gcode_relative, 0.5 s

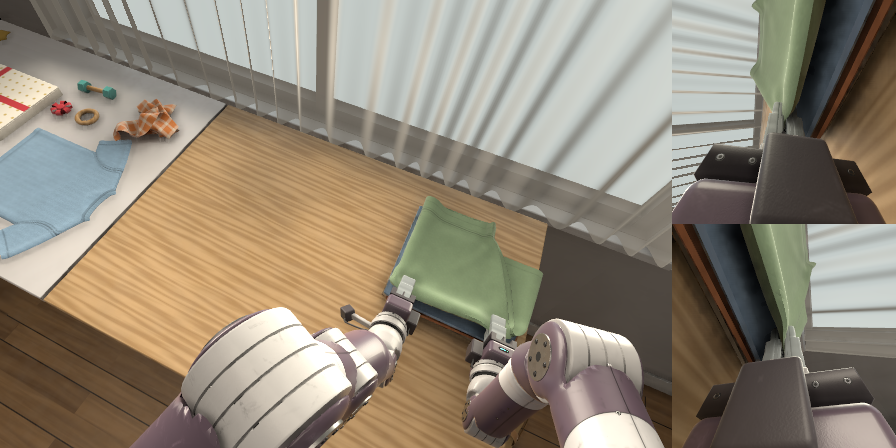R 555 -148 69, 93 -2 -36, 36 -1 93, 8. L 561 50 68, 93 -3 -36, -36 1 -93, 7. Base. Camera 154 78 847, 52 19 -83, 41 -91 5

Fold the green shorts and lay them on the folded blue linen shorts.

T1 G91 G1 X-10.0 Y2.5 Z-2.5 A0.1 B1.7 C0.1 S4.2
T2 G91 G1 X-9.4 Y1.8 Z-2.6 A0.0 B1.1 C-0.1 S4.8
